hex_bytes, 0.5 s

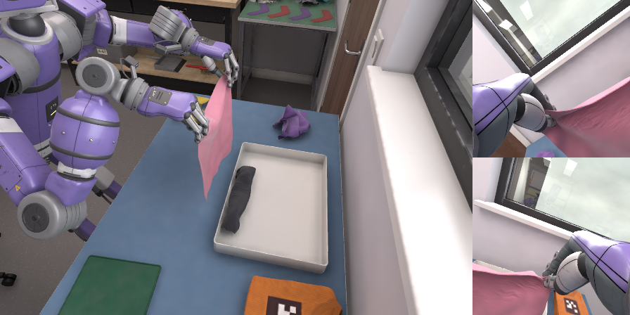R -66 416 519, 47 88 12, 85 -41 -32, 0, tips 14 40 124, 21 51 125, 5 50 125, -12 47 122. L -9 433 753, 41 91 -10, -88 42 21, 0, tips 12 -47 123, 22 -51 126, 1 -51 125, -12 -47 122. Base. Camera 762, 2 69 72, 100 -3 0

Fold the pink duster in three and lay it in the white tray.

800800800800800800FFF8008008008008008008008008008008008007F97F67FF800800800FE880080080080080080080080080080080080096B800800
